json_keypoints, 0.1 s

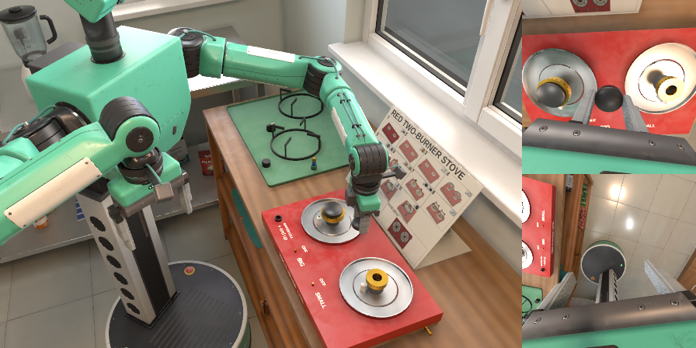R 422 -301 482, -1 0 -100, -30 -95 0, 110. L 664 138 182, 0 0 -100, 58 -81 0, 43. Base. Camera 876 -676 1055, -40 65 -65, 87 49 -6
{"right": {"points": [422.3, -301.5, 602.0, 441.2, -239.1, 482.2, 402.1, -363.1, 481.9]}, "left": {"points": [664.1, 137.3, 301.8, 681.8, 112.0, 181.7, 645.3, 163.1, 182.0]}, "base": [0.0, 0.0, 0.000]}

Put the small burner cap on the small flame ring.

{"right": {"points": [422.2, -302.0, 602.0, 441.1, -239.6, 482.1, 402.0, -363.5, 481.9]}, "left": {"points": [698.4, 98.3, 307.8, 714.0, 76.8, 187.8, 683.3, 119.8, 187.8]}}
